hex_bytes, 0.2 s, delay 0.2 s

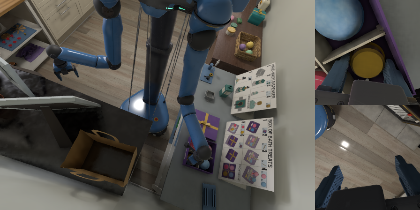R -506 875 603, -6 100 -1, -91 -6 -40, 94. L 348 972 85, 5 100 -6, -83 1 -56, 61. Base. Camera 1003, 11 90 43, 99 -12 0

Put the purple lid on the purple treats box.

8008008008008008000008107F16C8800800800697800800800
